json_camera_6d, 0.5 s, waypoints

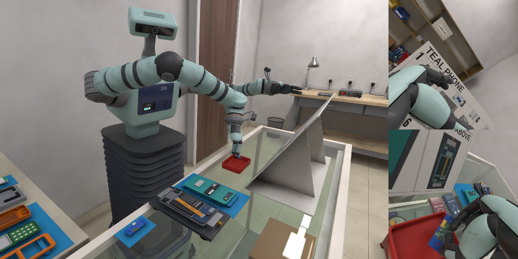R 150 96 762, -3 94 34, -13 33 -93, 1, tips 15 28 91, 16 46 91, 6 38 52. L 360 -165 820, -35 14 -93, -91 -30 29, 81, tips 13 10 103, 18 -89 104, 3 -89 105. Base. Camera 393, 2 -94 -34
{"right": {"position": [0.150, 0.096, 0.762], "rotation": [0.991, 0.071, -0.115, -0.132, 0.331, -0.934], "gripper": 0.001, "thumb": [0.015, 0.028, 0.091], "index": [0.016, 0.046, 0.091], "middle": [0.006, 0.038, 0.052]}, "left": {"position": [0.360, -0.165, 0.820], "rotation": [0.233, -0.944, -0.233, -0.908, -0.297, 0.294], "gripper": 0.081, "thumb": [0.013, 0.010, 0.103], "index": [0.018, -0.089, 0.104], "middle": [0.003, -0.089, 0.105]}, "base": [0.000, 0.000, 0.000]}

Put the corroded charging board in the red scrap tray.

{"right": {"position": [0.159, 0.100, 0.771], "rotation": [0.994, 0.057, -0.092, -0.106, 0.336, -0.936], "gripper": 0.000, "thumb": [0.016, 0.033, 0.088], "index": [0.016, 0.041, 0.088], "middle": [0.005, 0.038, 0.052]}, "left": {"position": [0.360, -0.165, 0.819], "rotation": [0.233, -0.944, -0.234, -0.908, -0.297, 0.294], "gripper": 0.081, "thumb": [0.013, 0.010, 0.103], "index": [0.018, -0.089, 0.104], "middle": [0.003, -0.089, 0.105]}, "base": [0.000, 0.000, 0.000]}
